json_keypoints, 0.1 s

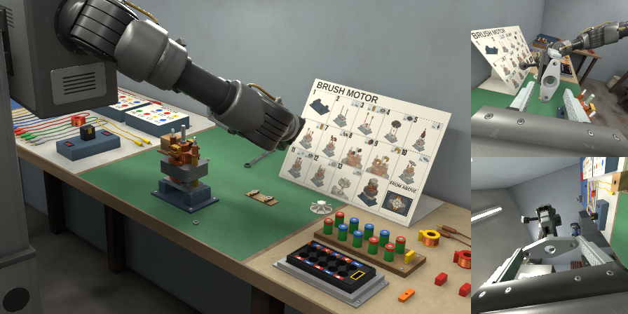R 512 -9 1120, -30 92 23, -5 23 -97, 104. L 502 44 1132, 16 -95 -27, -99 -17 0, 58. Base. Camera -483 -1360 1678, 57 72 -40, 79 -61 1
{"right": {"points": [547.8, -119.5, 1092.5, 514.5, -22.8, 1180.6, 508.8, 5.7, 1060.2]}, "left": {"points": [482.2, 157.4, 1163.9, 463.4, 36.9, 1131.6, 540.1, 50.1, 1131.5]}, "base": [0.0, 0.0, 0.000]}

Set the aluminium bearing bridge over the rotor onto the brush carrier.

{"right": {"points": [547.3, -118.8, 1092.6, 513.7, -21.3, 1177.0, 508.3, 5.5, 1064.2]}, "left": {"points": [479.7, 153.3, 1161.2, 462.7, 31.9, 1131.7, 539.2, 46.1, 1131.8]}, "base": [-0.1, 0.0, 0.000]}
